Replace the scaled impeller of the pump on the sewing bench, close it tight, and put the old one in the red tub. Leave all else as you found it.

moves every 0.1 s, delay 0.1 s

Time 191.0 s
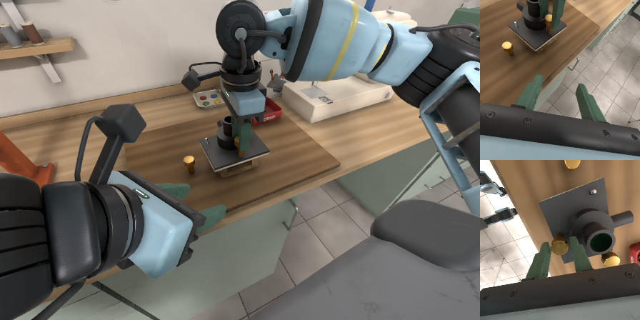C545 R500576338500600500448500585033e576532330 L487564293540568562584500445056e398565250 E471545

R500500500500445500500
R500500500500444500500e501502500
R500500500500444500500
R500500500500444500500
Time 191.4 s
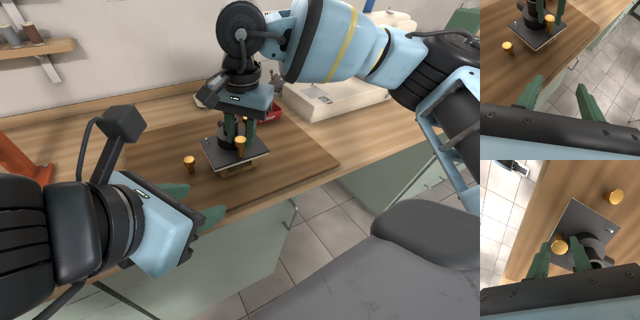C545 R499576338500600500404500529033e575535330 L487565293540568562584500445056e398565250 E471545

R500502500500444500500
R500499500500444501500
R500500500500444500500e501500500
R500500500501444500500
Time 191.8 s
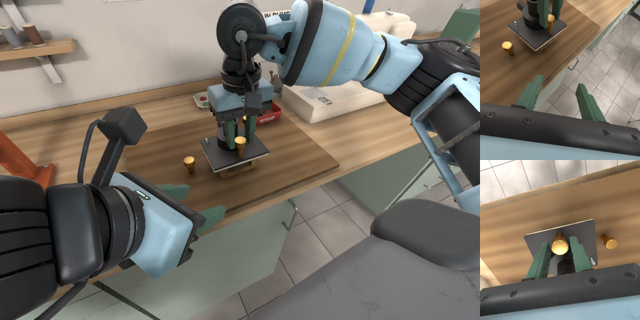C545 R499577338500600499414499449033e575537330 L487565293540568562584500445056e398565250 E471545

R500500500501448500500
R500500500500468500500
R500500500500492500488
R500499500500521500500
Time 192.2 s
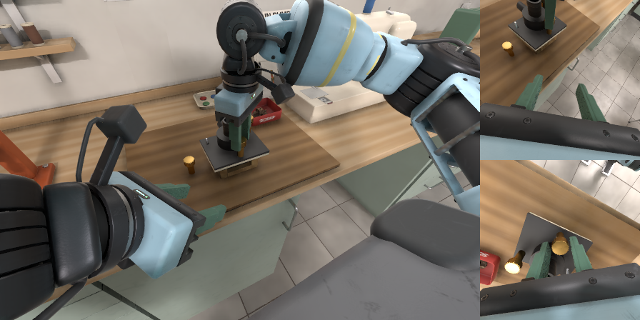C545 R499576338500600500457500410029e575537330 L487565293540568562584500445056e398565250 E471545

R500500500500544500500
R500500500500554500500e502494499
R500500500500556500500
R500500500499556500495
